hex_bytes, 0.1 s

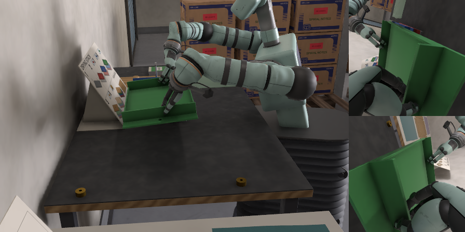R -58 425 1338, -47 88 -3, 6 -1 -100, 0, tips 14 32 103, 19 44 103, 2 45 103. L -39 425 1044, -47 88 -3, 6 0 -100, 0, tips 13 -33 103, 17 -45 104, 4 -46 104. Base. Camera 1444, -1 39 92, 100 3 0

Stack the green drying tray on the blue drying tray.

7F27477E38067EB7FEFFF8008008008008008008008008007EA74D7DC7F67F3806FFF800800800800800800800800800800800800
